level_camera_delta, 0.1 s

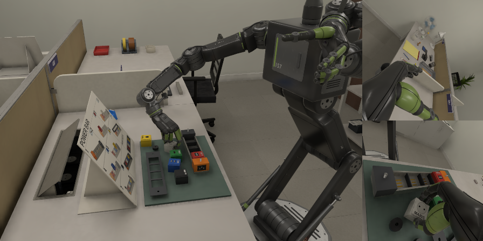R -52 690 1132, 2 100 -1, 82 -3 -57, 38, tips 15 21 124, 24 75 125, 6 75 125, -10 40 61, -21 40 55. L 255 177 650, -92 14 -37, -39 -34 86, 96, tips 15 12 123, 21 -106 124, 4 -106 125, -13 -107 122, -28 -104 102. Base. Camera 734, -1 46 89, 100 1 0

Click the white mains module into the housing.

R499494500500500500485t503530491i498485497m500486496r500500497l500500498 L500500500500500500500 B500500500
